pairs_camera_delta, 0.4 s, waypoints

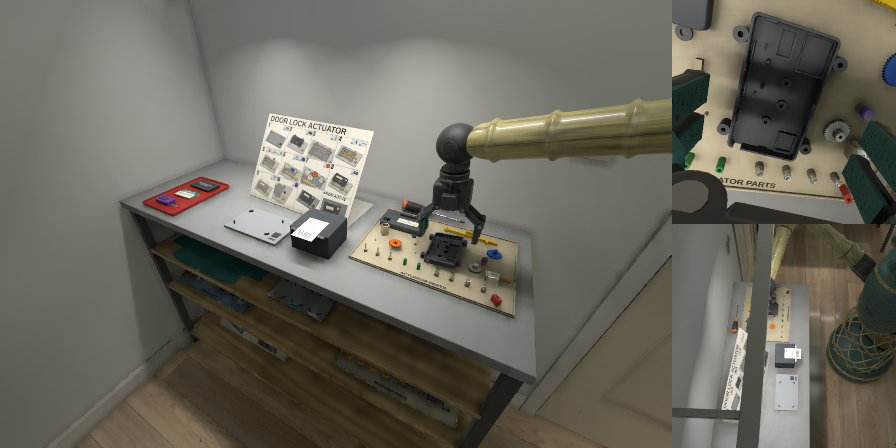R 288 27 714, 12 86 50, 86 16 -49, 112. Base. Camera 489, 0 -83 -55

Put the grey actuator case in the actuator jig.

position x=-2 y=+5 z=+2 rotation rx=+0.1 ry=-0.3 rz=-0.2 grip=-22
